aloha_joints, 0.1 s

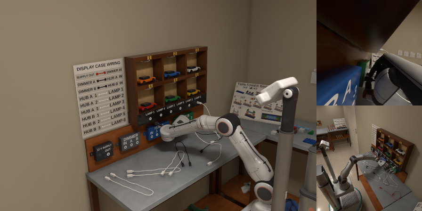R joints -9 33 83 -114 92 114, 798 -151 83, 50 -58 -65, -10 -78 62, 6, tips 24 47 155, 25 87 157, 9 62 104, -14 58 93, -31 56 84. Torso joints 290. Base. Camera -475 1135 835, 72 -62 -31, -66 -75 -4
[-0.157, 0.576, 1.442, -1.994, 1.600, 1.993, 0.04, 0.024, 0.047, 0.155, 0.025, 0.087, 0.157, 0.009, 0.062, 0.104, -0.014, 0.058, 0.093, -0.031, 0.056, 0.084, 0.290, 0.000, 0.000, 0.000]

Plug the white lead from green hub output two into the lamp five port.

[-0.162, 0.557, 1.465, -1.995, 1.605, 1.994, 0.04, 0.024, 0.047, 0.155, 0.025, 0.086, 0.157, 0.009, 0.062, 0.106, -0.014, 0.057, 0.093, -0.030, 0.055, 0.085, 0.290, 0.000, 0.000, 0.000]
